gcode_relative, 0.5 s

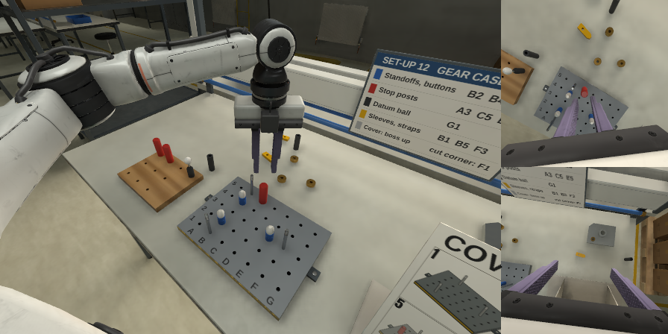R 438 -334 309, 28 -9 -95, -31 -95 0, 128. L 518 140 153, 0 0 -100, 37 -93 0, 30. Base. Camera 148 31 499, 69 27 -67, 37 -93 0

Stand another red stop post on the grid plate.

T2 G91 G1 X0.0 Y-0.4 Z0.6
M100 (base) 7.8 -0.1 -3.2
